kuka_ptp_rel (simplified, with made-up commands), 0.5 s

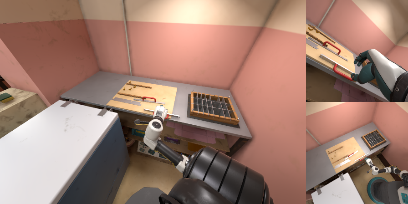R joints -10 25 114 -47 -75 75, 391 -473 103, 30 -54 -79, 38 -69 62, 32, tips 15 23 125, 24 70 125, 6 70 126, -10 40 66, -21 39 59. Torso joints 358. Base. Head -45 38. Camera 65 -66 630, 53 -56 -64, -71 -70 2

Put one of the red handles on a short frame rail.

PTP_REL {A1 -1.19, A2 -2.51, A3 -4.83, A4 -5.33, A5 4.30, A6 5.03}
GRIP(32.1)
